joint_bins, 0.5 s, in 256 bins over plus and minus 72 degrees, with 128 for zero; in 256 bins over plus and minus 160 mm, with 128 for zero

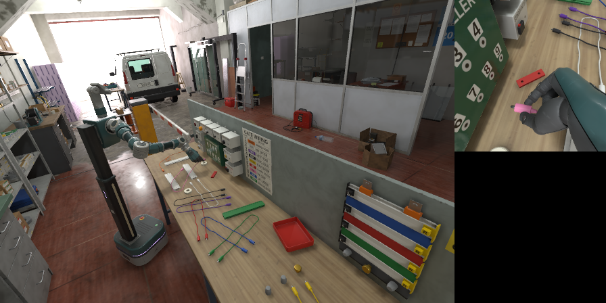R joints -51 66 38 100 -150 67 -37, 353 -655 964, 59 -15 -79, -48 -85 -20, 2, tips 15 35 125, 16 60 126, 7 45 62, -10 43 56, -22 42 51. Torso joints 798. Base. Camera -812 -1711 1763, 74 51 -44, 52 -85 -11

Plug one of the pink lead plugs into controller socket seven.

151 159 86 108 144 121 155 1 129 132 126 129 124 126 128 128 128 128 128 128 128 128 128 128 128 128 128
